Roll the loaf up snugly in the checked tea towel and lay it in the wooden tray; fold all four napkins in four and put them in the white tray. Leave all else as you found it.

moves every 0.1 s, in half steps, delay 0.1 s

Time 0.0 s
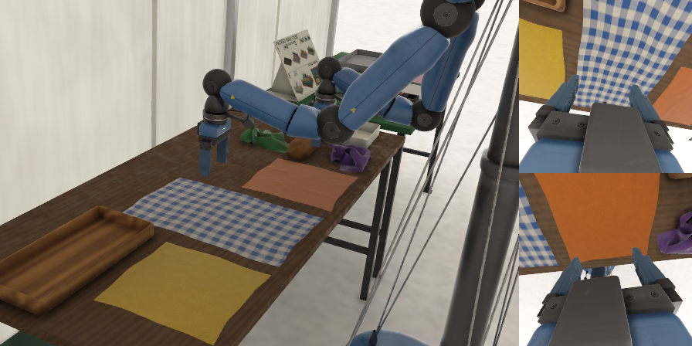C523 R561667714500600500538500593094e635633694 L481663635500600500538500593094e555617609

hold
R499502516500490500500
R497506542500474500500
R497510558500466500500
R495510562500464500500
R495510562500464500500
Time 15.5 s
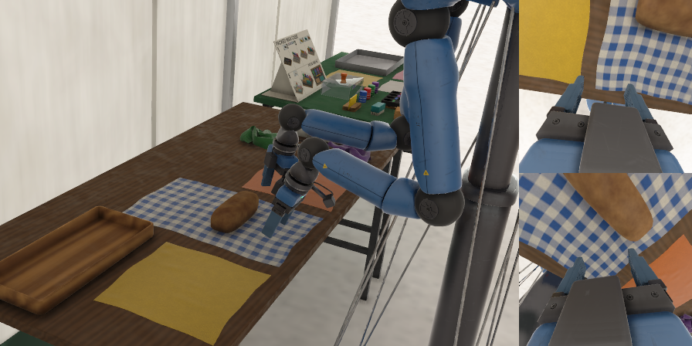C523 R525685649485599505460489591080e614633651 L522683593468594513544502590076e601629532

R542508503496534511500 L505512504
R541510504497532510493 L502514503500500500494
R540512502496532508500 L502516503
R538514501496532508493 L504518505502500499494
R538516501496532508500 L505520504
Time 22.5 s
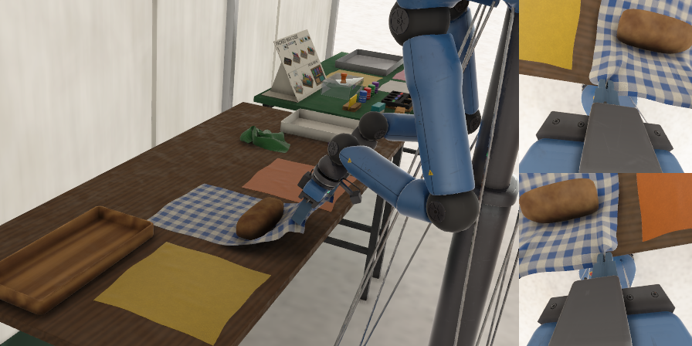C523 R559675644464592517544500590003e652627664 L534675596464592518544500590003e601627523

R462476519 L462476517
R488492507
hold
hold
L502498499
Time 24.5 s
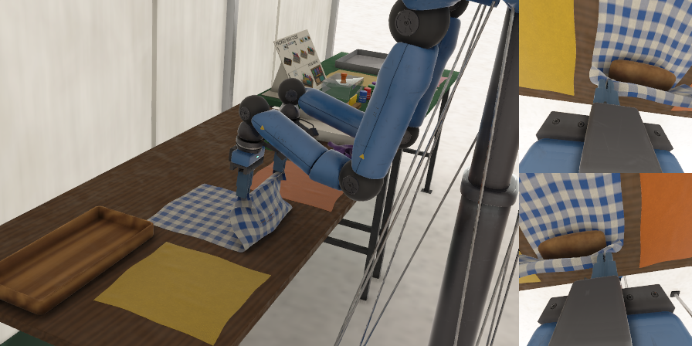C523 R524672661498600501544500590003e600631653 L499672614498600501544500590003e560630567

R467532516489500476500 L467534516489500476500
R474534512489500476500 L473534514489500476500
R479538512488500479500 L479536512487500477500
R483538511488500479500 L483538508487500477500
R489536506489500476500 L488538504488500479500
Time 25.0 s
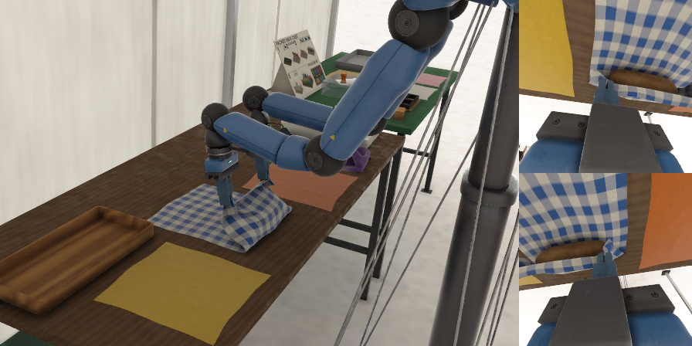C523 R515682665521597490544500590003e580624658 L491682618522597489544500590003e541621579

R495534504489500476500 L492536503488500479500
R498530501491500482500 L498530501491500482500
R502526499493500488500 L502526499493500485500
R504522499494500489500 L503524498494500489500
R504518499494500489500 L505516496495502491500
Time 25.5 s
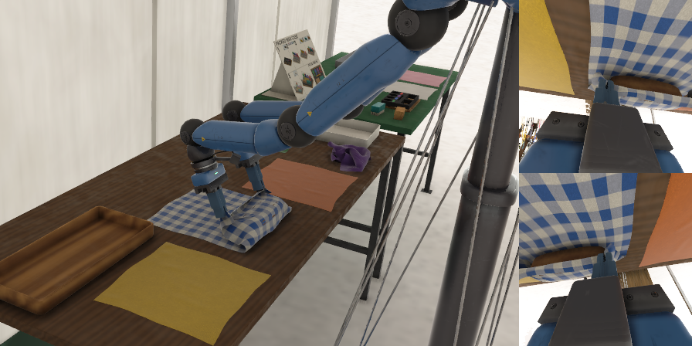C523 R514691665538590481544500590003e566615662 L489691618539590481544500590003e527608588

L505508496497502492500
hold
hold
R503500500502500499500
hold
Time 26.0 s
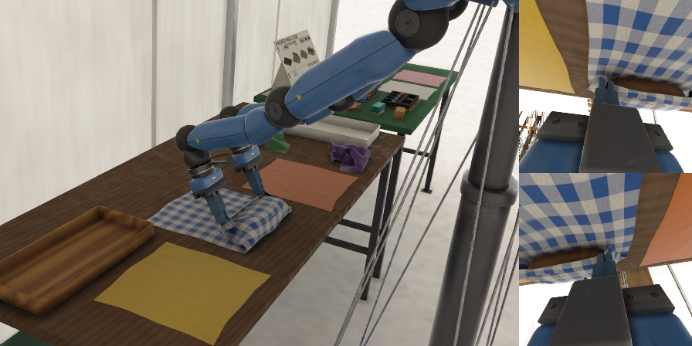C523 R515693665542588479544500590003e564613663 L490693618542588479545500590003e523603590

hold
hold
R500500500500500500515 L500500500500500500515
hold
hold
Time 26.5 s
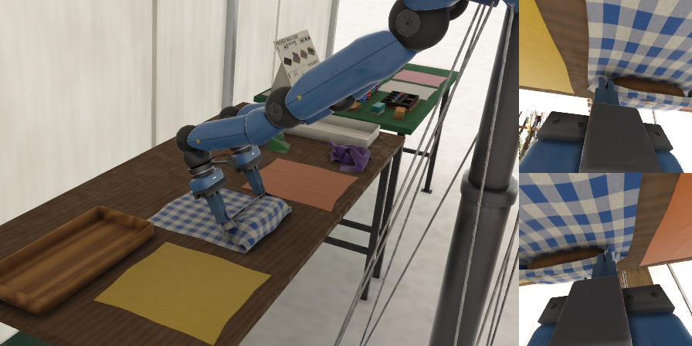C523 R515693665542588479544500590003e563613663 L490693618542588479544500590003e523603590

hold
hold
hold
R500500500500500500518 L500500500500500500518
hold
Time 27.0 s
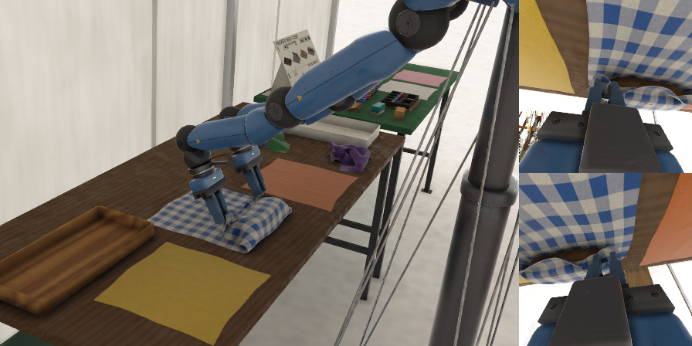C523 R515693665542588479544500590032e563613663 L490693618542588479544500590032e523602590

hold
R500498500
hold
hold
R500498500 L500498500500500503500
R494492502502500506500 L492492503502500506500
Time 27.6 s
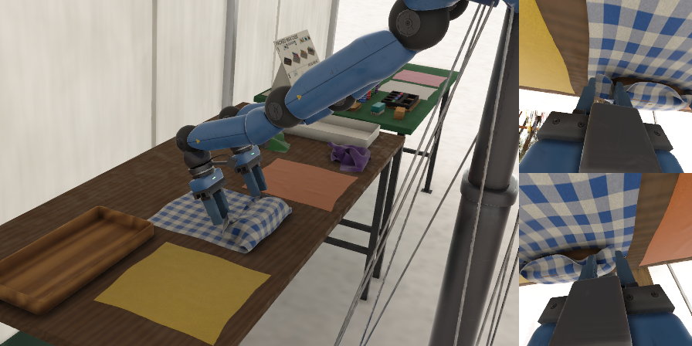C523 R515693665542588479544500590036e563613663 L490693618542588479544500590036e524604590

R486482505506500511500 L489482506505500509500
R486472505507500512500 L486472505507500512500
R489466506507500512500 L486468505507500512500
R492468503508500517500 L491468505508500517500
R497472502510500523500 L498472501510500523500
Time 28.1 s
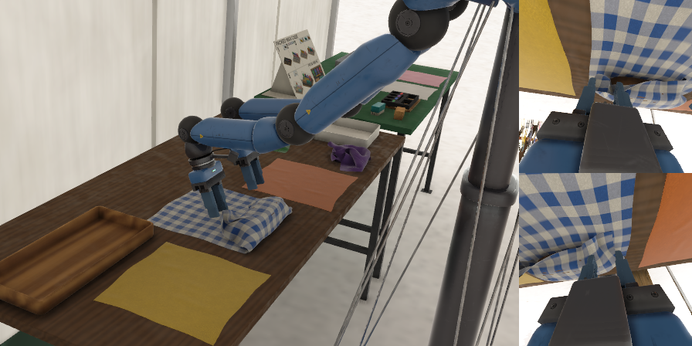C523 R512686667532593484544500590036e571619661 L486686619532593484544500590036e533614584

R506474498511500524500 L508472497511500524500
R512472496513500523500 L512470496511500524500
R517470492513500523500 L518472494513500523500
R518472491512500521500 L521474491512500521500
R514484495508500514500 L514484495507500515500
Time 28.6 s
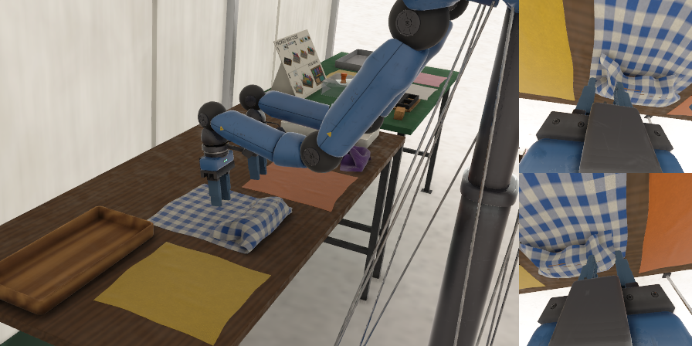C523 R514678666510599495544500590036e588628656 L489679618510599495544500590036e549626574

hold
hold
hold
hold
L502498499
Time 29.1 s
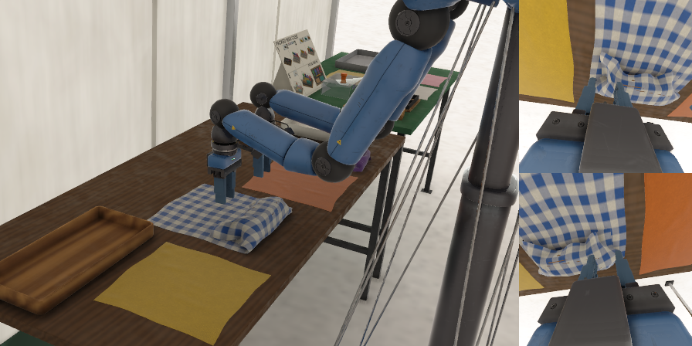C523 R515677665506600498544499590036e590628656 L490678618506600497544500590036e551626573

R504498499
hold
hold
hold
R514496515502500506500 L531500517506500511510
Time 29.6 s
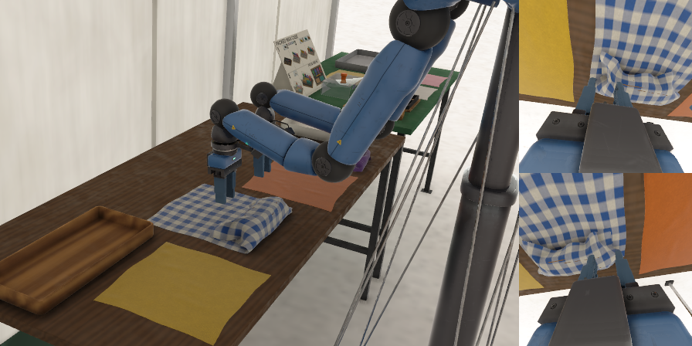C523 R515677665506600498544499590036e590628655 L490677618506600497544500590036e551627573

R529492528503500510500 L563502532510500520520
R537488532504500512500 L577502534513500523500
R536488530507500512500 L574500531514500525530
R533490530507500512500 L566502527511500524500
R532492531507500512500 L558506523511500524522
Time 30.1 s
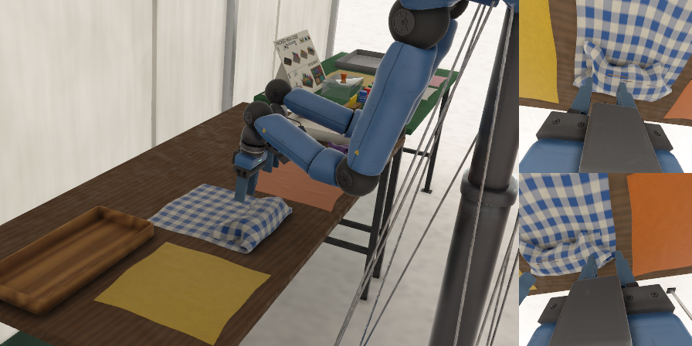C523 R523675673496600502544500590036e603632655 L507678626486599507544500590060e570632563

R530492532507500512500 L552508521513500523500
R530492532507500512500 L549510515513500523504
R532492531506500511500 L550516509512500521500
R533490530506500511500 L551526506511500517503
R533490530507500512500 L548538503509500515500
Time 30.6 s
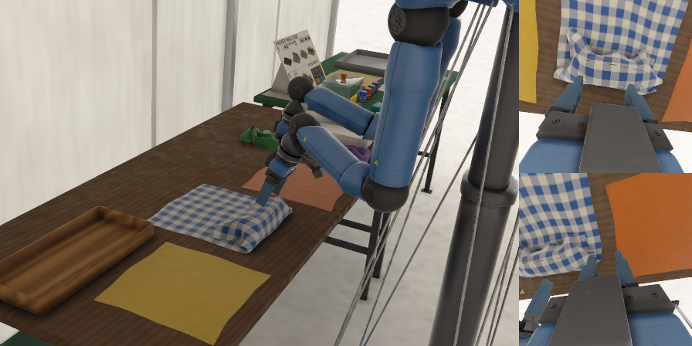C523 R532673682485599507544500590036e616634653 L521681630465592517544500590082e580634549

R534492531507500512500 L541546501508500517503
R532492531507500512500 L531544501507502515500
R532490531507500512500 L520538502508502514500
R532490531506500511500 L505530504506500508500
R530492530506500511500 L494524505
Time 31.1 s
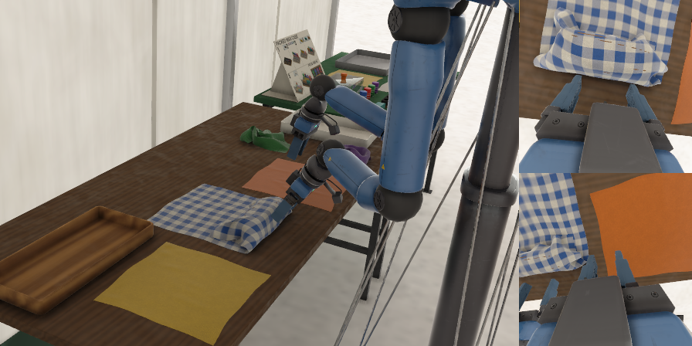C523 R541670690473595513544500590036e627633648 L530692631453585523545500590085e583633542

R519494518 L483516508
L479508509
L477498510
L477488510
L477482513
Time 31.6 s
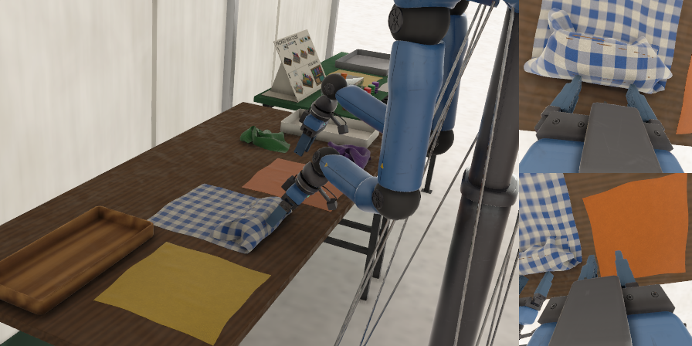C523 R544669693469594515544500590036e630633646 L525695633453585524544500590085e582634546

R500500500 L475482514
L473484514
L471484515
L469484516
L469486516
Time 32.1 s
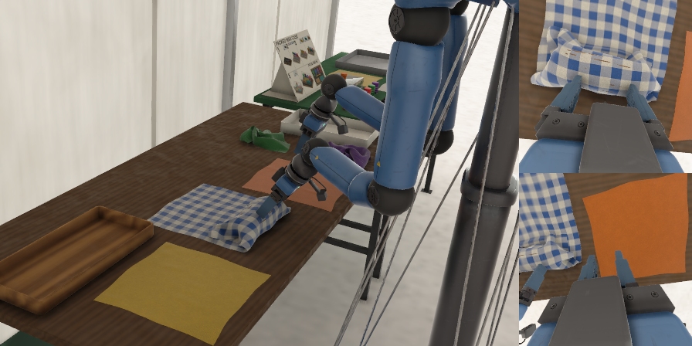C523 R544669693469594515544500590036e629633646 L518690637453585524544500590085e579634552

L468486515
L468488515
L469488516
L473490514
L483492508
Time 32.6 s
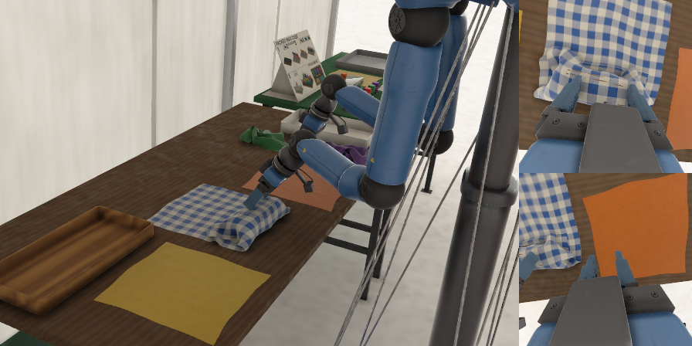C523 R544669693470594515544500590036e629633646 L509687642453585524544500590085e576633558

L494496502
hold
hold
R464500503 L480484503
R427500504499502498500 L458468505
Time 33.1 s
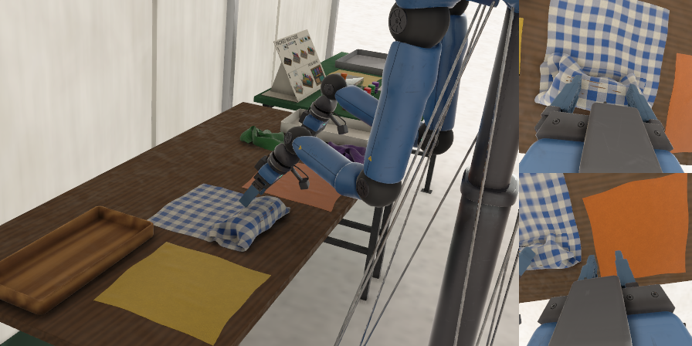C523 R541669694469594515544500590036e627633648 L506685642452585524544500590085e575633560

R412500505 L445466504
R412500505498500497500 L441470505499500498491
R415500505 L438474502496500495500
R417498504499500498500 L439478499495500491482
R418498502 L435478497494500489500
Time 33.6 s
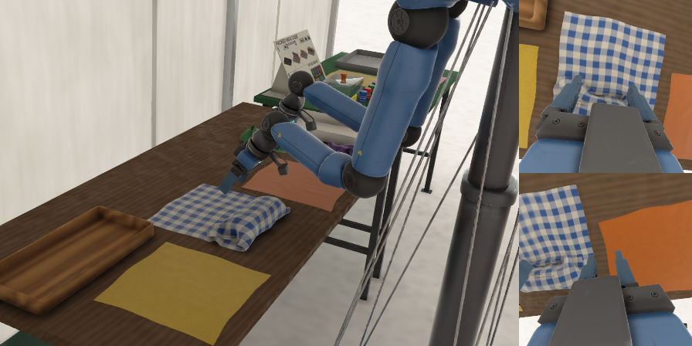C523 R517669695472595514545500589036e606632657 L490677643456587522545500590079e566631568

R417498504499500498497 L430478498494500489479
R417498504 L426482496494500489500
R416498502499500498500 L421484496494500489491
R417500504499502498500 L418484495494502489500
R415498505499500498500 L415484495494502489492
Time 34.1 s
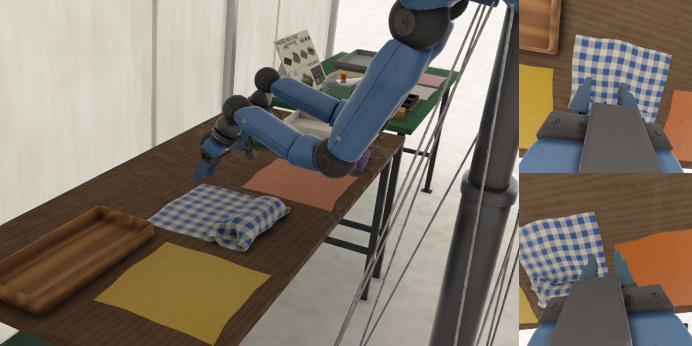C523 R494669696474596513545500589033e584625663 L468672642466592517545500589049e548624579

R417498504499500498500 L411486493494500489500
R418498502499500498500 L408488493494500489491
R426498502499500498500 L413492492495500491500
R432498504499502498500 L418494492495500491500
R450498504 L438496492495500494500
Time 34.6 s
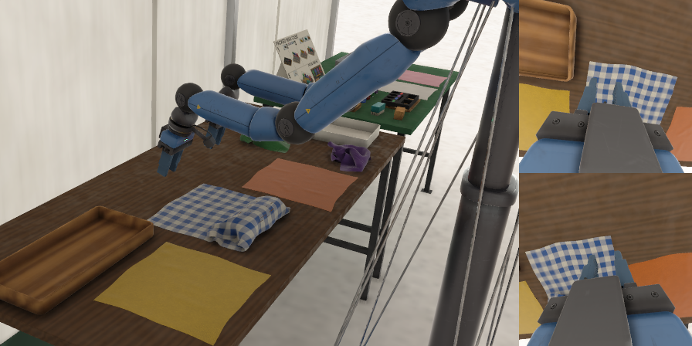C523 R472669697477597512546500589033e563611668 L444670640476596513546500589032e525605588

R477496500500500500500 L472496496
hold
R504498499
L504498499
hold
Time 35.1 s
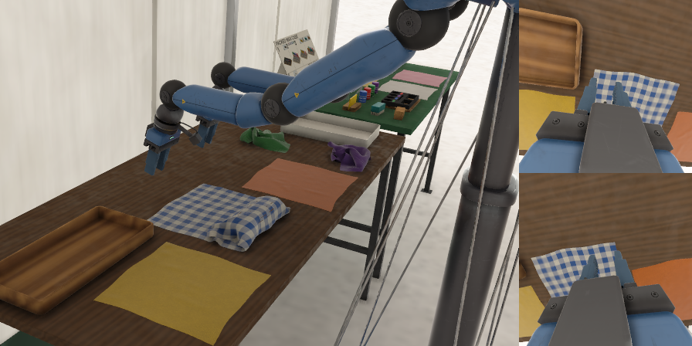C523 R469669697477597512546500589033e560608668 L440669639476596512546500589032e520601590

hold
hold
R497502500 L499500498
L500500500
hold
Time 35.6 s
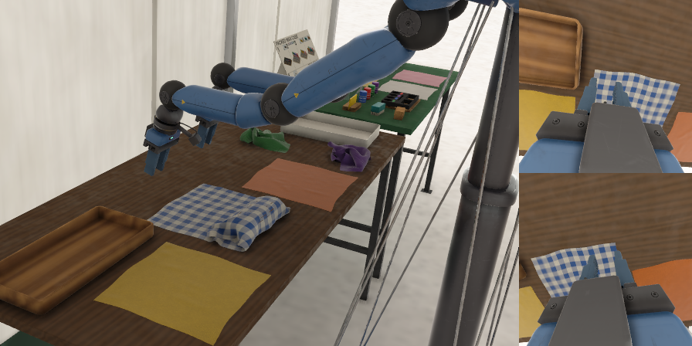C523 R469670697477597512546500589033e559608668 L440669639476596512546500589032e520600590

R500498500
hold
hold
R500506500 L499506498
R500516500e500518500 L502518499e499516498
R500530500e500534500 L502530499e499536498
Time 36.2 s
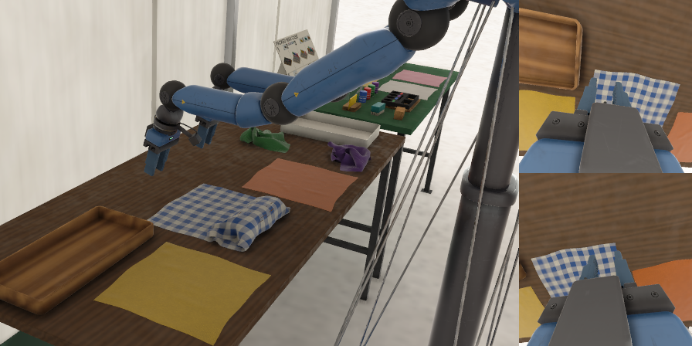C523 R469671697477597512546500589033e559609668 L440670639476597512546500589032e520601590

R500544500e500542500 L500544500e500540500
R500550500e498540501 L498548501e496536501
R500544500e500540500 L500544500e497538500
R500538500e500540500 L500538500e500538500
R502536499e500540500 L502536499e500540500
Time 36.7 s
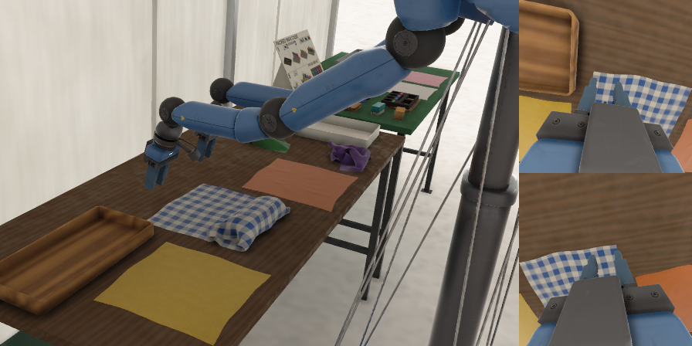C523 R469683697477597512546500589033e559620668 L440683639477597512546500589032e520612590

R502536499e500540500 L502536499e500540500
R500538500e500540500 L502538499e500538500
R500538500e500538500 L500540500e498538501
R500536500e500538500 L500538500e500538500
R500536500e500538500 L500534500e500538500
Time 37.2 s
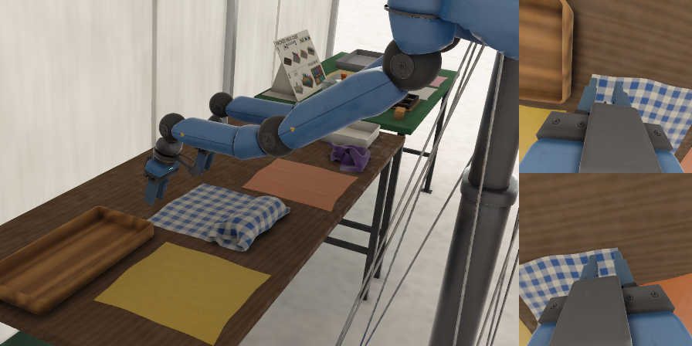C523 R469694697477597512546500589033e559631668 L440694639477597512546500589032e520623590

R500532500e500538500 L500530500e500540500
R500520500e500538500 L500522500e502538499
R500506500
hold
L503498500
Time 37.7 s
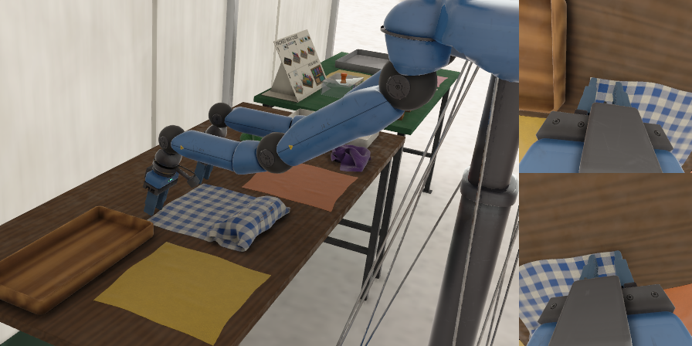C523 R468699697477597512546500589033e559638668 L440699639476596512546500589032e520630590

hold
hold
R502510499 L499510498
R502518499 L500518497
R500520500 L500520497502500499500
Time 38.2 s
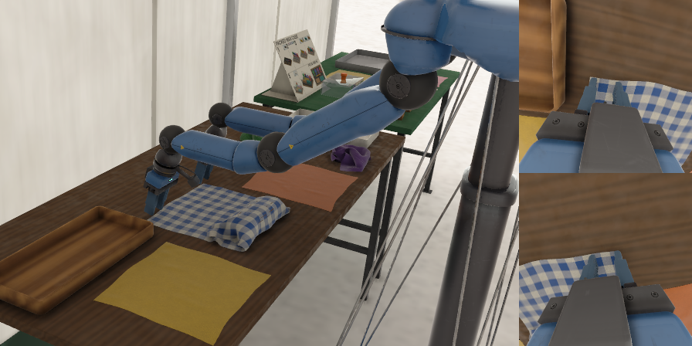C523 R469701697477597512546500589033e559638668 L440701639477597512546500589032e520630590

R500518500 L502518499
R502514499 L500514500
R502510499 L500510500
R500508500 L500506500
R500506500 L500506500
